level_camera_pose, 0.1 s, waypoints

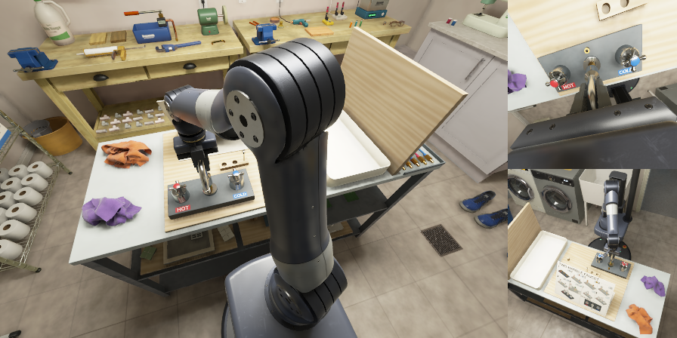R -158 505 405, 1 100 -4, 96 0 28, 17. Base. Head -17 52. Camera 682, 0 79 62, 100 0 0
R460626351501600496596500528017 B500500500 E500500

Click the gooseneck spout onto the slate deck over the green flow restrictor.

R460627351501600497596500528009 B501500500 E501500
